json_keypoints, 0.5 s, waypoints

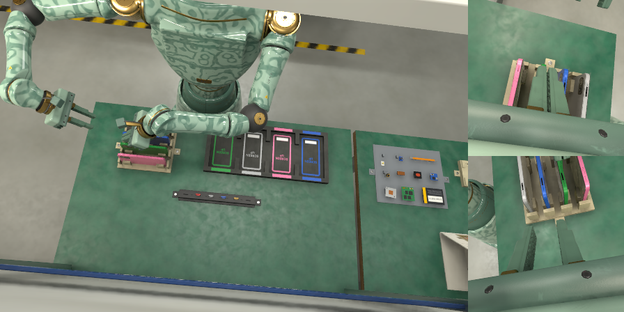R 439 -331 147, -3 71 -71, 100 4 0, 28. L 476 -207 138, 2 -65 -76, -100 -3 0, 1. Base. Camera 862 115 1131, -35 3 -94, -12 99 8
{"right": {"points": [442.7, -415.6, 232.5, 415.5, -331.8, 147.6, 463.4, -330.1, 147.4]}, "left": {"points": [473.6, -128.2, 228.9, 465.4, -207.1, 138.2, 486.7, -206.4, 138.2]}, "base": [0.0, 0.0, 0.000]}

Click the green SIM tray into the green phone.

{"right": {"points": [442.3, -414.9, 233.0, 415.1, -331.1, 148.1, 462.9, -329.4, 147.9]}, "left": {"points": [472.6, -129.0, 208.4, 466.2, -209.0, 118.6, 486.2, -208.2, 118.8]}, "base": [0.0, 0.4, 0.000]}
